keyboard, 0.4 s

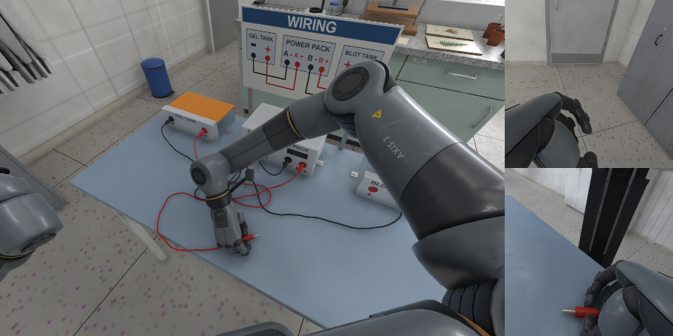R -16 570 239, 38 92 5, -3 7 -100, 0, tips 17 32 106, 25 55 108, 6 44 72, -13 40 64. L -523 458 168, -52 71 47, 54 -15 83, 13, tips 17 -26 107, 26 -67 109, 6 -44 75, -13 -40 67. Base. Head -12 49. Camera 568, 0 75 66, 100 0 0

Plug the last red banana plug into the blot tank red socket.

R> d40 r45 w5 k1 q6 j5 x1 thumb -1 -4 3 index 1 4 2 middle 0 0 -4 ring 0 0 -4
